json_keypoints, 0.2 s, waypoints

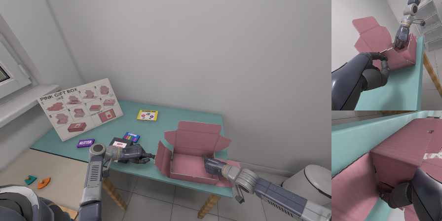R 510 -175 750, 79 -10 -60, -6 97 -24, 0, tips 17 37 124, 20 50 125, 4 47 123, -11 46 119, -28 89 109. L 426 174 800, 12 -52 -85, -38 77 -52, 0, tips 32 -78 94, 29 -109 122, 5 -40 64, -10 -38 58, -22 -37 54. Base. Camera 112 16 1447, 74 13 -66, 17 -99 0
{"right": {"points": [415.1, -163.4, 822.1, 510.6, -184.9, 752.0, 509.4, -165.6, 747.2], "thumb": [17.5, 37.0, 123.7], "index": [20.3, 49.6, 125.3], "middle": [3.9, 46.7, 122.7], "ring": [-11.5, 46.0, 119.4], "little": [-28.1, 88.8, 109.4]}, "left": {"points": [412.0, 235.7, 901.5, 422.2, 181.4, 794.6, 429.7, 166.0, 804.9], "thumb": [32.2, -77.8, 94.4], "index": [28.8, -108.5, 121.7], "middle": [5.2, -40.5, 64.1], "ring": [-9.7, -37.8, 58.5], "little": [-22.3, -37.2, 54.2]}, "base": [0.0, 0.0, 0.000]}

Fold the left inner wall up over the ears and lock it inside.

{"right": {"points": [415.1, -168.0, 810.2, 511.3, -189.2, 740.9, 510.0, -169.6, 736.1], "thumb": [20.5, 67.8, 108.5], "index": [18.4, 30.2, 116.3], "middle": [4.3, 41.8, 119.8], "ring": [-11.4, 45.8, 119.3], "little": [-27.0, 87.9, 109.9]}, "left": {"points": [438.5, 213.7, 915.0, 445.9, 160.9, 807.1, 449.9, 144.2, 817.4], "thumb": [32.3, -78.5, 93.9], "index": [29.4, -110.8, 121.2], "middle": [5.2, -40.5, 64.0], "ring": [-9.7, -37.3, 58.8], "little": [-22.2, -37.2, 54.2]}, "base": [-0.4, 0.3, 0.000]}
